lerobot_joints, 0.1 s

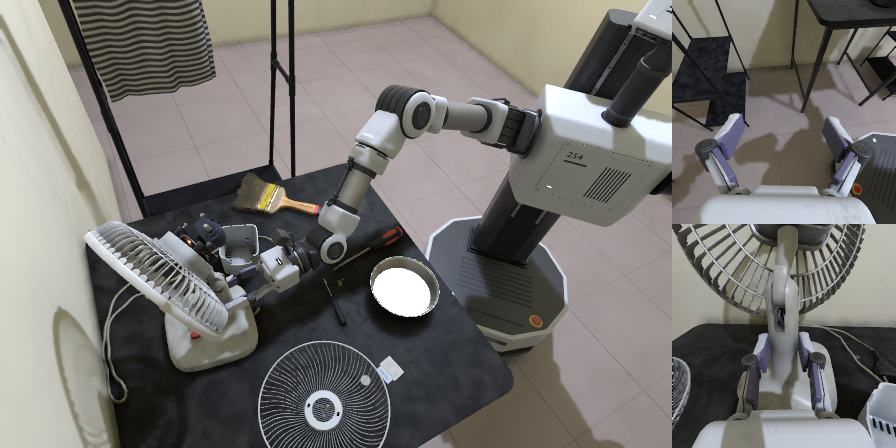R joints 124 39 74 8 45 154, 744 -688 845, 79 -61 -6, -61 -79 0, 35. L joints 151 45 120 60 -23 40, 546 273 797, 51 -69 -51, -81 -58 -2, 96. Torso joints 399. Camera 1068 -445 1533, -63 -12 -77, -30 95 10
{"right_j1.pos": 124.5, "right_j2.pos": 38.6, "right_j3.pos": 74.2, "right_j4.pos": 7.6, "right_j5.pos": 44.6, "right_j6.pos": 154.5, "right_grip.pos": 37, "left_j1.pos": 151.3, "left_j2.pos": 45.4, "left_j3.pos": 120.0, "left_j4.pos": 59.7, "left_j5.pos": -23.4, "left_j6.pos": 39.7, "left_grip.pos": 100, "t1.pos": 399.5}

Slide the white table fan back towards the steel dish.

{"right_j1.pos": 126.6, "right_j2.pos": 39.1, "right_j3.pos": 78.2, "right_j4.pos": 7.1, "right_j5.pos": 47.0, "right_j6.pos": 153.5, "right_grip.pos": 28, "left_j1.pos": 151.3, "left_j2.pos": 45.5, "left_j3.pos": 120.1, "left_j4.pos": 59.6, "left_j5.pos": -23.3, "left_j6.pos": 39.8, "left_grip.pos": 100, "t1.pos": 399.6}
